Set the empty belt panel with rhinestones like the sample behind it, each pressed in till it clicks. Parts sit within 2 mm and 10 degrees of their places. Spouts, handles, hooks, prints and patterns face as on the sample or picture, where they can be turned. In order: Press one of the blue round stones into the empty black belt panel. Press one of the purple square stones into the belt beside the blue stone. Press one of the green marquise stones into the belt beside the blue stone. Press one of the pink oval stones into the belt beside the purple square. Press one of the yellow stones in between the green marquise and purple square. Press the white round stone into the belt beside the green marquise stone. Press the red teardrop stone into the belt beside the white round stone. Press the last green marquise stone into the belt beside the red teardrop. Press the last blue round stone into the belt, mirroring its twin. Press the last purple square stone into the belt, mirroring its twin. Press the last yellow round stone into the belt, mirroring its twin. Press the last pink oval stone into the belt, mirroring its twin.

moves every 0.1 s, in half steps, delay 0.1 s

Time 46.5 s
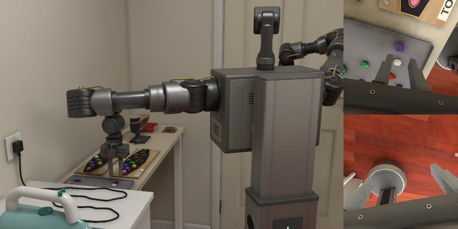C515 R634619720500600500598500519110e682533685 L436661623500600500598501481031e419572570

L492522476e507508477
L496524491
L499528498
L500526500
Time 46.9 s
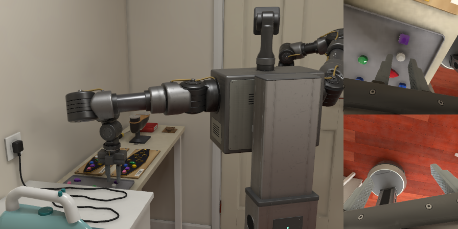C515 R634619720500600500598500519110e682533685 L434666618500600500598500481031e420574564

L500518500
L500510500
hold
hold
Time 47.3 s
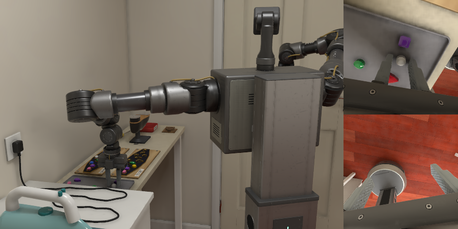C515 R634619720500600500598500519110e682533685 L434670618499600500598501481031e420574566

hold
L500498500500498500469
hold
hold
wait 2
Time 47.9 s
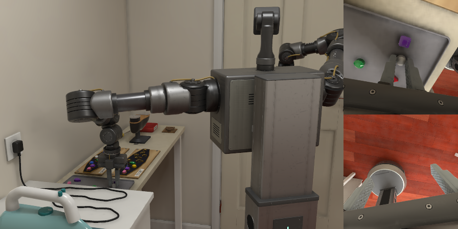C515 R634619720500600500598500519110e682533685 L434670618499600500598501482018e420574566

hold
L502494499
L502480499
L501468504
L501462512
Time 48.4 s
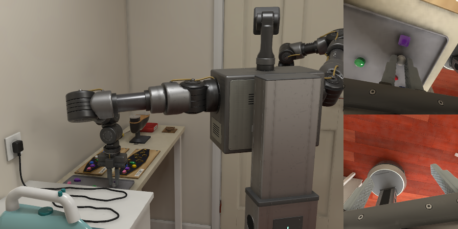C515 R634619720500600500598500519110e682533685 L435667618500600500598501482017e420574565

L504464525499502498500
L506472544
L507486562500502500500
L510494583
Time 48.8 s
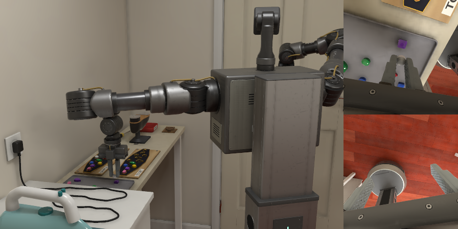C515 R634619720500600500598500519110e682533685 L435661624500600500598500481017e419573569

L512500594500502500500
L512500601500502500500
L512500607e508484610
L513500606500502500500e514486607
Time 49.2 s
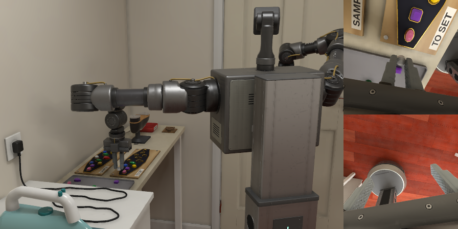C515 R634619720500600500598500519110e682533685 L438660646500600500598500479017e419570596

L513498606e522488604
L512498604501502502500e528494599
L512498601e531494592
L513500596500502500500
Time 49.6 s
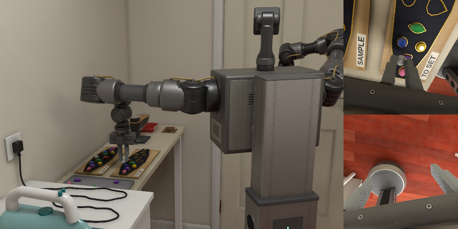C515 R634619720500600500598500519110e682533685 L440660666500600499598500478017e423568613

L512500584
L508504567501502502500
L505508546503502500500
L503514528
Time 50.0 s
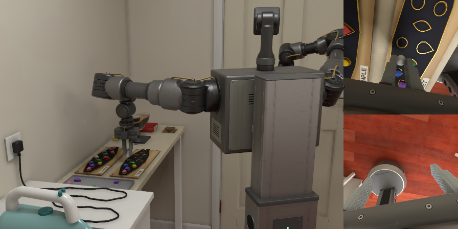C515 R634620720500600500598500519110e682533685 L443661685500600499597500477017e431569631

L501514514
L499508506
L498502501
hold
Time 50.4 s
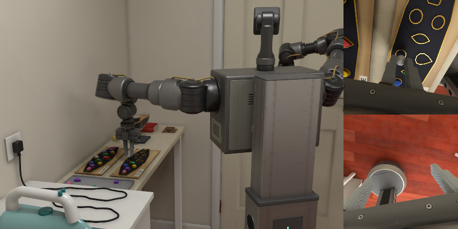C515 R634619720500600500598500519110e682533685 L443663688500600500597500476017e433570633

hold
L500510500
L500520500
L501522502
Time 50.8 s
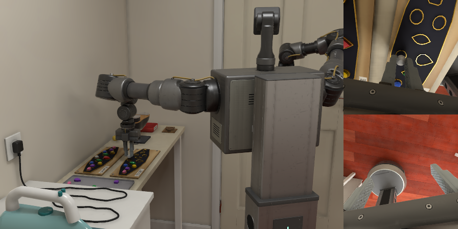C515 R634619720500600500598500519110e682533685 L443664688500600500597500476017e433570633

L501518502
L500516500
L502518499
L502524499
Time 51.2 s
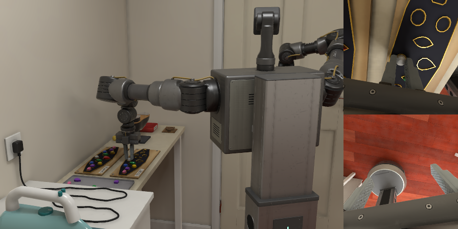C515 R635619720500600500598500519110e682533685 L443668688500600500597500476017e433573634

L500532497
L499534498
L500530497
L500514497
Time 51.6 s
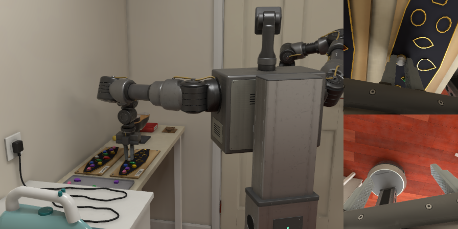C515 R635619719500600500598500519110e682533685 L443668688500600501597501477017e433573634

L500500497
L500496497
hold
hold
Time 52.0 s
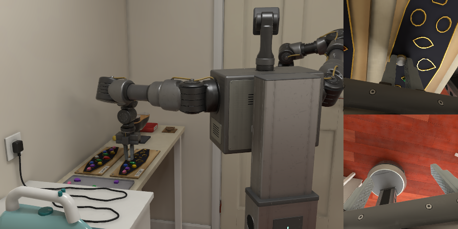C515 R634620720500600500598500519110e682533685 L443668688500600500597500476017e433573634

hold
L500496500498500501528
hold
L500496497500500500500
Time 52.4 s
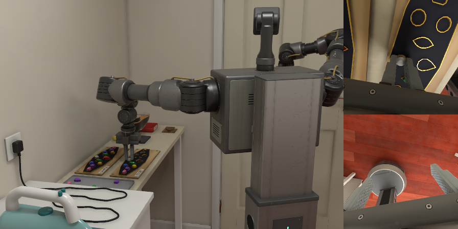C515 R634619720500600500598500519110e682533685 L443668689500600500597500477023e433573634

L500498497
L500500500
hold
L500498500
